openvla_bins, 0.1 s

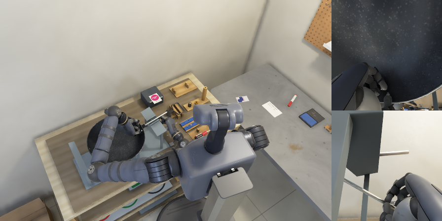R -54 64 1698, -83 -20 52, 7 -96 -26, 0, tips 18 40 106, 19 53 108, 7 45 63, -11 43 56, -22 42 51. L -151 92 1580, 69 -9 72, 9 -98 -20, 4, tips 18 -33 106, 18 -61 107, 6 -44 74, -10 -40 66, -22 -39 60. Base. Camera 1478, 2 -62 -78

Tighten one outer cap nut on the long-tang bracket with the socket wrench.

127 128 127 128 128 128 0 128 128 128 128 128 128 128 128 128 128 128 128 128 128 128 129 128 129 128 128 128 11 128 128 128 128 128 128 128 128 128 128 128 128 128 128 128 128 128 128
